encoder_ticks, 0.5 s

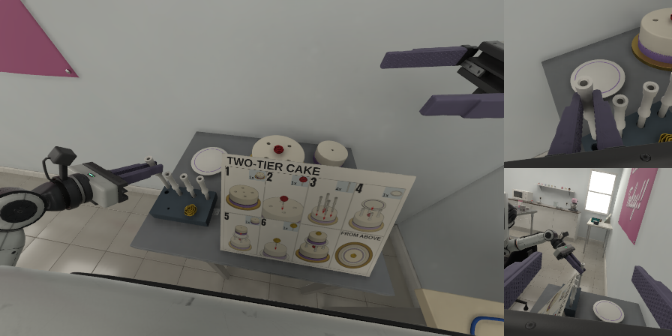R joints 46 49 -10 90 -42 88 -54, 440 -195 436, -5 100 -7, 100 6 4, 128. L joints -28 31 34 136 63 -61 162, 424 336 162, 80 -29 -52, -35 -94 -1, 15. Torso joints 385. Base. Camera 145 10 548, 63 8 -77, 13 -99 0
2568,2607,1932,3077,1574,3048,1431,128,1730,2406,2435,3599,2766,1359,3891,15,385,0,0,2048

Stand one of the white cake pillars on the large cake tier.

2567,2607,1932,3077,1574,3048,1431,128,2052,2544,2162,3408,2855,1337,3846,0,385,0,0,2048
